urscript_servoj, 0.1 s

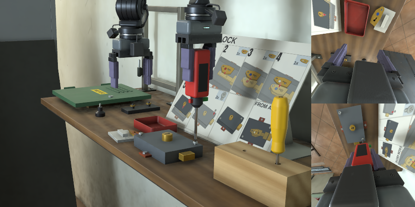R joints 83 9 -116 78 -63 -2 68, 480 -42 196, -1 0 -100, 100 5 -1, 46. L joints 74 39 -114 87 -55 -11 48, 458 254 133, 0 0 -100, -100 -1 0, 94. Torso joints 709. Base. Camera -102 -873 367, 48 85 -23, 87 -49 1
servoj([1.4411, 0.1510, -2.0176, 1.3642, -1.0943, -0.0295, 1.1823]) # right
rq_move(130) # right
servoj([1.2925, 0.6721, -1.9886, 1.5101, -0.9659, -0.1835, 0.8412]) # left
rq_move(0) # left
set_torso([0.709])
set_base([0.000, 0.000, 0.0000])

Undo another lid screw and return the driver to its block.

servoj([1.4393, 0.1581, -2.0189, 1.3780, -1.0882, -0.0446, 1.1877]) # right
rq_move(156) # right
servoj([1.2931, 0.6727, -1.9883, 1.5116, -0.9667, -0.1836, 0.8420]) # left
